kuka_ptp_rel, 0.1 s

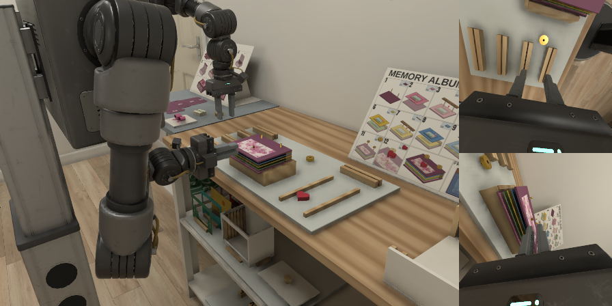R joints -13 2 -68 115 66 1 68, 373 -33 107, 100 0 -6, 6 1 100, 8. L joints 100 23 -114 110 -68 2 85, 480 172 134, 0 0 -100, -100 1 0, 36. Torso joints 788. Base. Camera -115 -812 512, 47 78 -41, 84 -54 -5

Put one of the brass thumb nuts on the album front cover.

R: PTP_REL {A1 1.40, A2 4.03, A3 -0.49, A4 4.19, A5 -2.31, A6 -4.46, A7 -4.18}
R: GRIP(36.2)
